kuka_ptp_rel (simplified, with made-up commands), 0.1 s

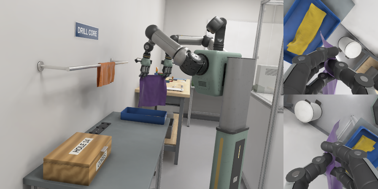R joints 122 20 -108 91 -82 18 -6, 596 -113 342, 20 -6 -98, -94 28 -21, 0, tips 0 -6 145, 23 -6 143, 0 9 150, -23 -3 144. L joints 123 12 -118 75 -72 27 -44, 653 86 340, 20 -1 -98, 94 -29 19, 0, tips 0 4 145, 23 3 144, 0 -11 149, -23 6 144. Torso joints 784. Base. Camera -824 1421 534, 73 -66 -17, -66 -75 7

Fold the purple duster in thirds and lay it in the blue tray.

R: PTP_REL {A1 1.09, A2 -0.72, A3 -1.48, A4 0.40, A5 0.95, A6 1.49, A7 2.95}
L: PTP_REL {A1 -0.04, A2 -0.86, A3 -0.83, A4 -1.43, A5 0.26, A6 1.02, A7 -2.88}
